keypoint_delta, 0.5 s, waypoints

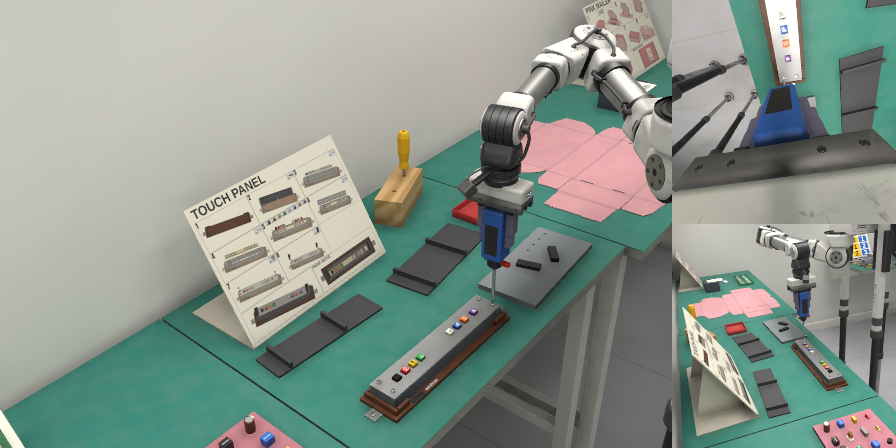R 254 719 1118, 0 100 0, -77 0 64, 42. Base. Camera 919, -3 52 86, 100 6 0

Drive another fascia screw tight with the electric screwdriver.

R501511500491500506507500493 B500500500
